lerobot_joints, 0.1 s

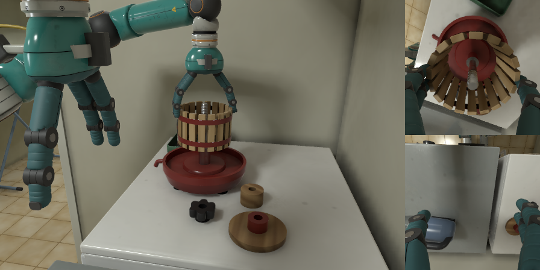R joints 147 56 -82 97 124 -98 -16, 435 -62 252, 0 0 -100, 0 100 0, 126, tips 0 -75 146, 12 74 147, -12 74 147. L joints 141 85 -100 83 -68 99 45, 532 371 193, 0 0 -100, 95 32 0, 125, tips 0 74 145, 12 -68 146, -12 -69 146. Torso joints 384. Base. Camera 605 -362 394, -10 93 -34, 99 10 0
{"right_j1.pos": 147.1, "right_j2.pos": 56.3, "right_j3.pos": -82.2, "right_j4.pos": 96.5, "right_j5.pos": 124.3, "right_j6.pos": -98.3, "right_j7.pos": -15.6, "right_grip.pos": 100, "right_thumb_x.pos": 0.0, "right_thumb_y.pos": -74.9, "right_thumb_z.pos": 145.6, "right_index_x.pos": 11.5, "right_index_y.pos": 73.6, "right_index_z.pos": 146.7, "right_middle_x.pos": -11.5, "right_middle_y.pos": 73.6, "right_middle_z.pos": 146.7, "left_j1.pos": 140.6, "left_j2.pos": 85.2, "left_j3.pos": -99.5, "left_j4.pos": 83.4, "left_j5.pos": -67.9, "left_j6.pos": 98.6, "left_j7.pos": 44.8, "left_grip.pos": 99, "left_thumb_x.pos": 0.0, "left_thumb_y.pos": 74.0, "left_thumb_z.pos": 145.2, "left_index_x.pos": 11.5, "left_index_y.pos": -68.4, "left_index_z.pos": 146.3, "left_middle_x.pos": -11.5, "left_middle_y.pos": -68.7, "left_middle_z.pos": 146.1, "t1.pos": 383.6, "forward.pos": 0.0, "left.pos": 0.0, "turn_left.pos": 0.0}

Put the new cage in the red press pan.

{"right_j1.pos": 147.0, "right_j2.pos": 56.3, "right_j3.pos": -82.2, "right_j4.pos": 96.6, "right_j5.pos": 124.3, "right_j6.pos": -98.2, "right_j7.pos": -15.6, "right_grip.pos": 100, "right_thumb_x.pos": 0.0, "right_thumb_y.pos": -74.9, "right_thumb_z.pos": 145.6, "right_index_x.pos": 11.5, "right_index_y.pos": 73.6, "right_index_z.pos": 146.8, "right_middle_x.pos": -11.5, "right_middle_y.pos": 73.6, "right_middle_z.pos": 146.8, "left_j1.pos": 138.3, "left_j2.pos": 86.2, "left_j3.pos": -100.7, "left_j4.pos": 86.4, "left_j5.pos": -68.4, "left_j6.pos": 94.5, "left_j7.pos": 45.6, "left_grip.pos": 88, "left_thumb_x.pos": 0.0, "left_thumb_y.pos": 30.0, "left_thumb_z.pos": 151.6, "left_index_x.pos": 11.5, "left_index_y.pos": -34.5, "left_index_z.pos": 149.3, "left_middle_x.pos": -11.5, "left_middle_y.pos": -34.4, "left_middle_z.pos": 149.2, "t1.pos": 384.0, "forward.pos": 0.0, "left.pos": 0.0, "turn_left.pos": 0.0}
